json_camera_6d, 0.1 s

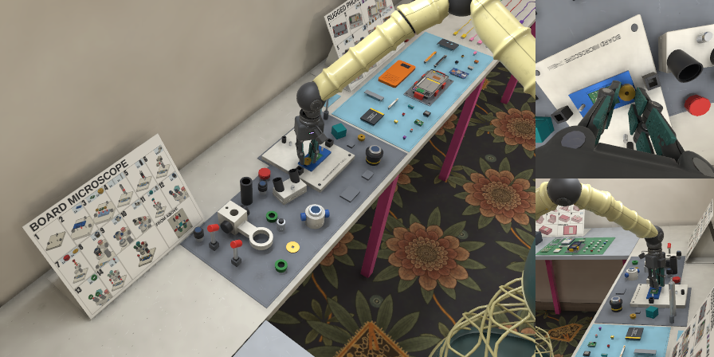R 125 -76 1648, -1 69 72, -98 15 -15, 25. Camera 1204, 0 -68 -73
{"arm": {"position": [0.125, -0.076, 1.648], "rotation": [0.209, 0.708, -0.675, -0.978, 0.147, -0.148], "gripper": 0.025}}

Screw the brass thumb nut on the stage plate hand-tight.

{"arm": {"position": [0.131, -0.076, 1.648], "rotation": [-0.261, 0.702, -0.662, -0.965, -0.189, 0.180], "gripper": 0.015}}
